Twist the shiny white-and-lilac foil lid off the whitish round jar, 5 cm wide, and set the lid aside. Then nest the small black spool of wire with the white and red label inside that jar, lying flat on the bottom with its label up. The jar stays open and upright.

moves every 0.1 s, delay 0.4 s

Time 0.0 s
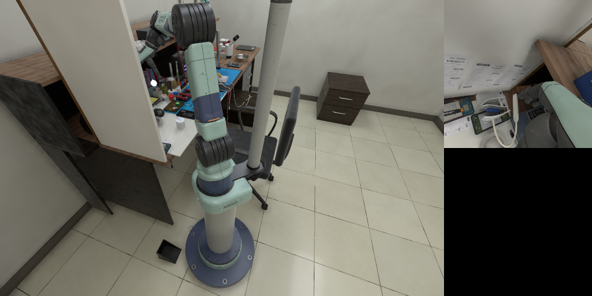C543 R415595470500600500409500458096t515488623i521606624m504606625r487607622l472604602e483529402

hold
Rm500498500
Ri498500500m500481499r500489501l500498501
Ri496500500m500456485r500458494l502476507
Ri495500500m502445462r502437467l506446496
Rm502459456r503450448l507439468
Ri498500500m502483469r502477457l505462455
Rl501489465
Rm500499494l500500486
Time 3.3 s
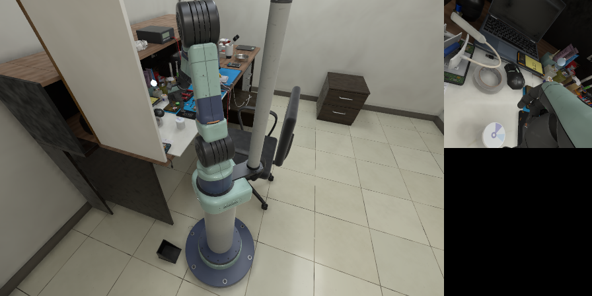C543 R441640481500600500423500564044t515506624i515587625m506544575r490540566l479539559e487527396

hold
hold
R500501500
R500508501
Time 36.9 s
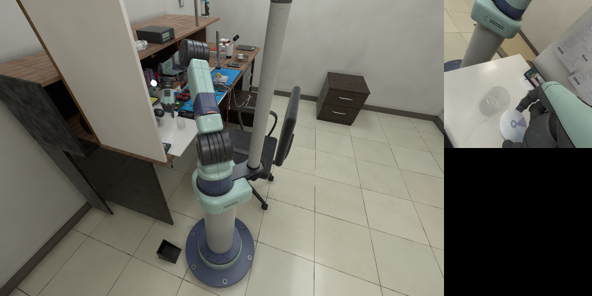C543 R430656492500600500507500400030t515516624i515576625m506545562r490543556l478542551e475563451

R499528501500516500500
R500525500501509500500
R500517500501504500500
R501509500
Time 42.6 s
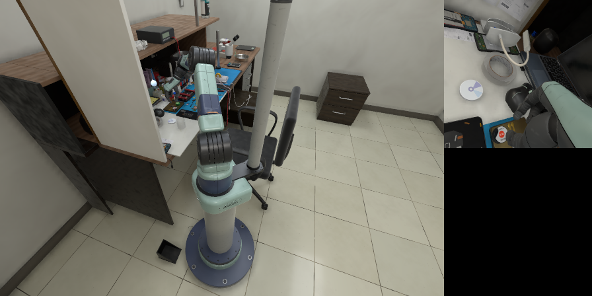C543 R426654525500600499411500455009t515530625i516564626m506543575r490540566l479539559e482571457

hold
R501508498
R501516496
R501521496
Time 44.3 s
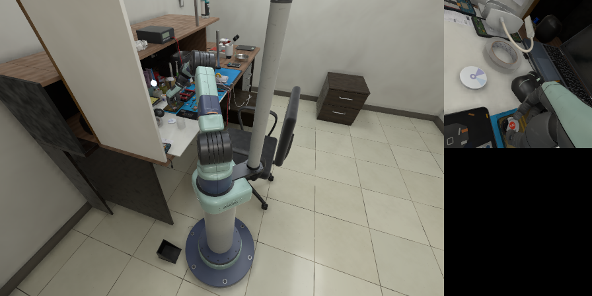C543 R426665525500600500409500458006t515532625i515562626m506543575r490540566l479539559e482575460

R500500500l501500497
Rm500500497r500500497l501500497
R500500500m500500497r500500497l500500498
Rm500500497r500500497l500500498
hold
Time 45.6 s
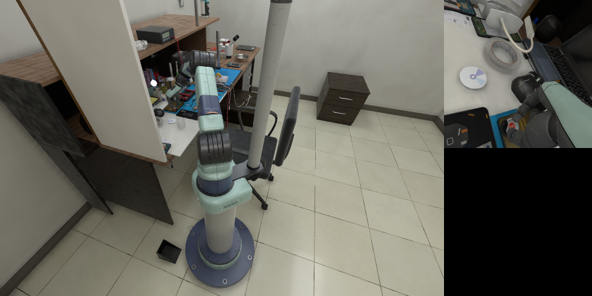C543 R426664525500600500409500458003t515534625i516560626m507544567r490540559l479540553e482575460

R513469468
R517481456
R520492448
R521498444
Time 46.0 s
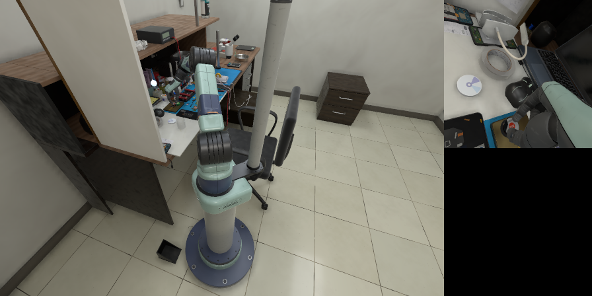C543 R426656525500600500409500458003t515534625i516560626m507544565r490541558l479541553e482571457

R522500443
R522500444
R521500447
R519500451
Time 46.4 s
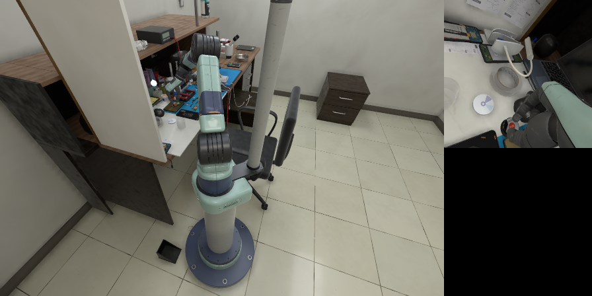C543 R432648511500600500409500458003t515534625i516560626m507544565r490542558l479541553e487557448

R516503460
R511509471
R507511483
Rt501507498i501493498
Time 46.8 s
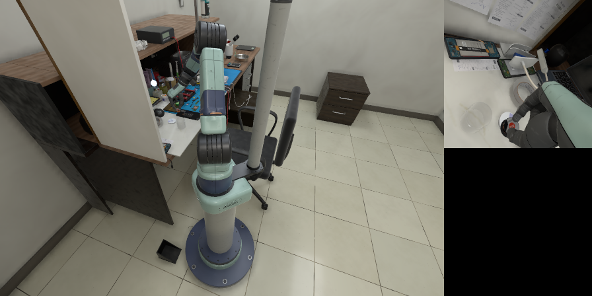C543 R439649492500600500409500458003t515534625i516560626m507544565r490542558l479541553e492545436

R501504497t501505499i501495499m500500501
Rm500500502r500500501l500500501
Ri501495498r500500502l500499502
Rm500500502
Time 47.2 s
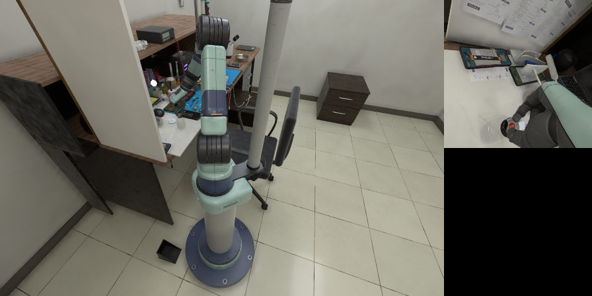C543 R443651483500600500409500458003t515534625i516560626m507544565r490542558l479541553e495541429

R500501500
R500506499
R500513499
R499518499
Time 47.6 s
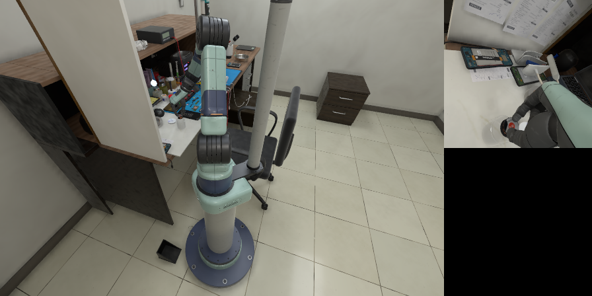C543 R443652483500600500409500458003t515534625i516559626m507544566r490541559l478540554e495541429

R499520499
R500517500
R500514500
R500508500
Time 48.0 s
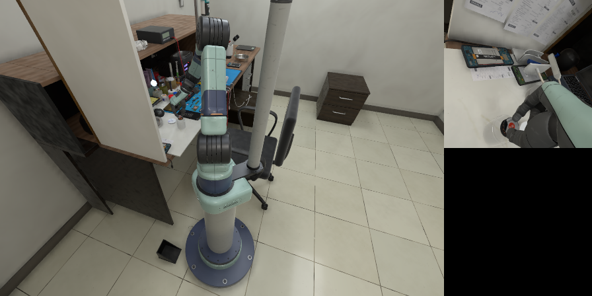C543 R443653483500600500409500458003t515534625i516560625m507544567r490542560l478540554e495541430

R500504500
hold
Rt501506498
hold
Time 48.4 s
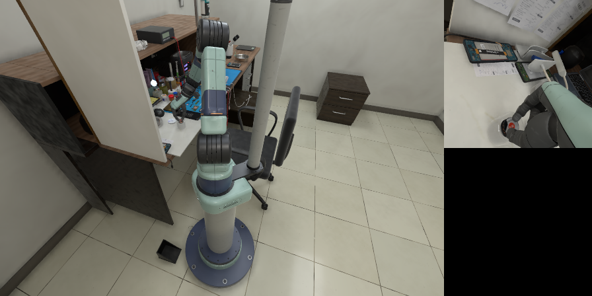C543 R443659482500600500409500458003t515534625i516560625m507544567r490542560l478540554e494543433

hold
hold
Rt500503499i500497499m500500502r500500502l501500502
Rt500500499i499500500m499500505r500498504l500500503
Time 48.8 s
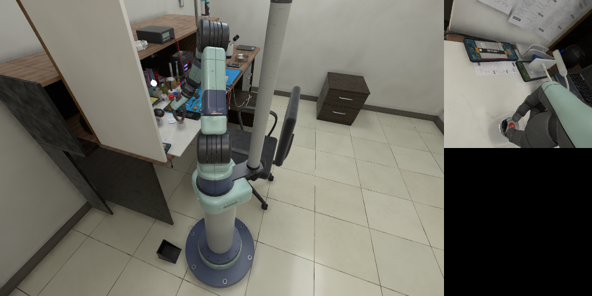C543 R443660482500600500409500458003t515534625i516560625m507544567r490542560l478540554e494544434

Rt500499500i500501500m499500505l500500503
Ri500501500m500500505r500499503
Rm500500502r500500502l500500502
Rm500500501
Rr500500501
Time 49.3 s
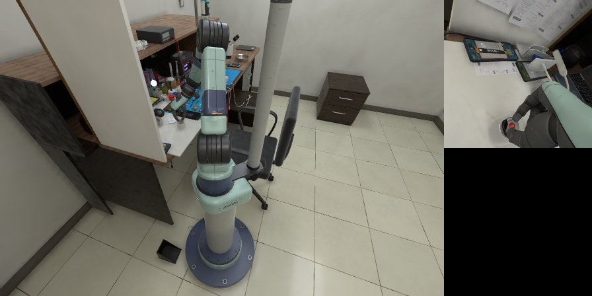C543 R443660482500600500409500458004t515534624i516560625m507544570r490541562l479540556e494544434

Rl501499501
hold
R500499500
R500495500
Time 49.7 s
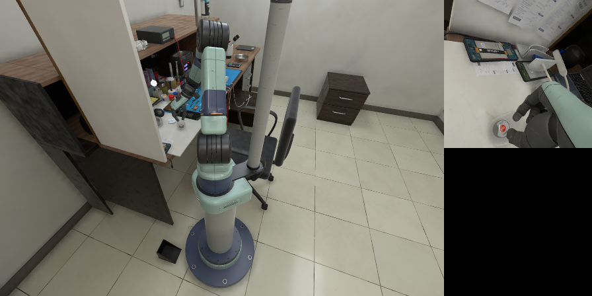C543 R443660482500600500409500458005t515533624i516561625m506544574r490540565l478540559e494544434

R500490500
R500484500
R500482500
R500487500
R500493500
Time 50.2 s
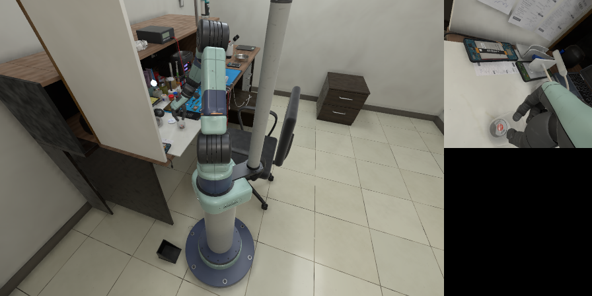C543 R443660482500600500409500458005t515533624i516561625m506544574r490540566l479539560e494544434

hold
hold
hold
R500486500t500493500i499507500
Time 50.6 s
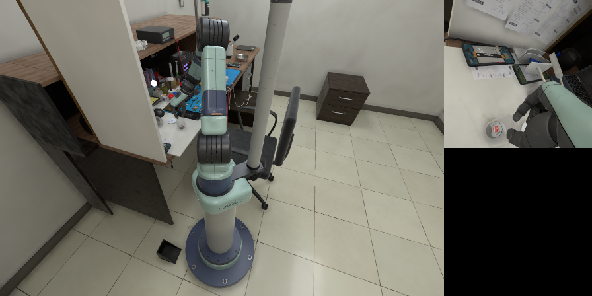C543 R443655482500600500409500458005t515533624i516561625m506544574r490540566l479539560e494542431

R500472500t500481500i499519500
R500459500t500478500i499522500
R500456500i500516500
R500458500
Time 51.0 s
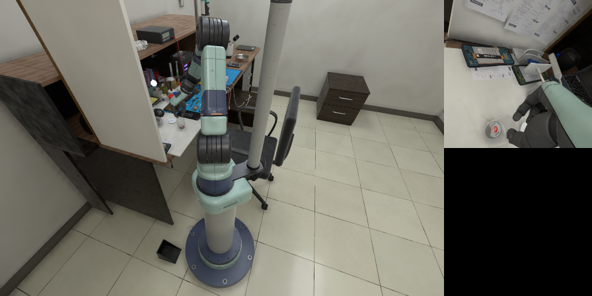C543 R443654482500600500409500458005t515532624i516561625m506544574r490540566l479539560e494541431

R500464500
R500477500
R500488500
hold
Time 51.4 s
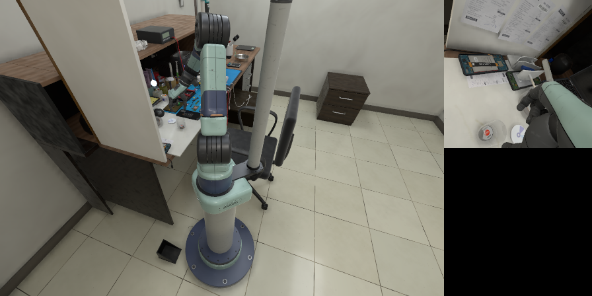C543 R443641483500600500409500458038t515511625i515583626m506544574r490540566l479539560e495538425

hold
hold
hold
hold
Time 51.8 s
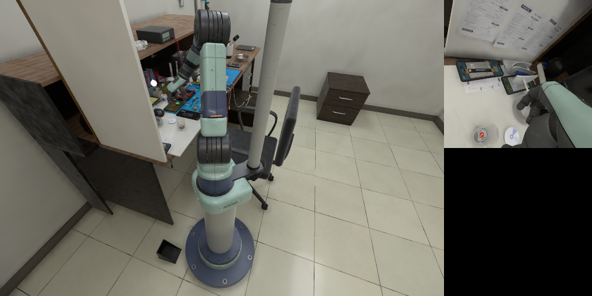C543 R443634482500600500409500458040t515509624i515584626m506544574r490540566l479539560e495535420

hold
hold
hold
hold
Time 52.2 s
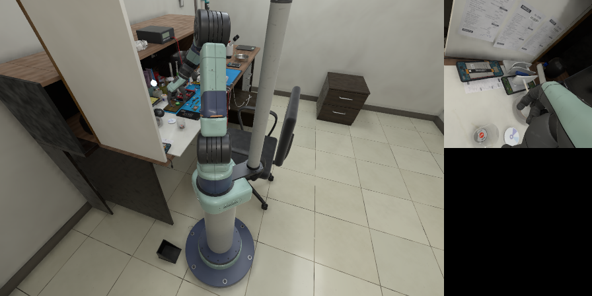C543 R443634482500600500409500458040t515509624i515584626m506544574r490540566l479539560e495535420

hold
hold
hold
hold
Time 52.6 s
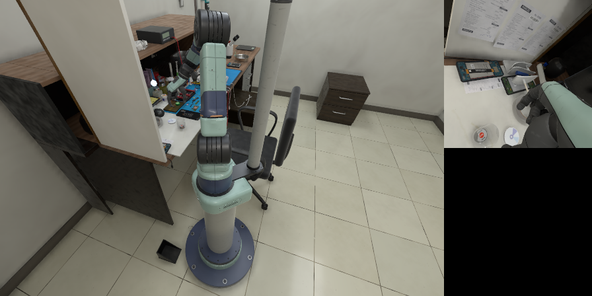C543 R443634482500600500409500458040t515509624i515584626m506544574r490540566l479539560e495535420

done
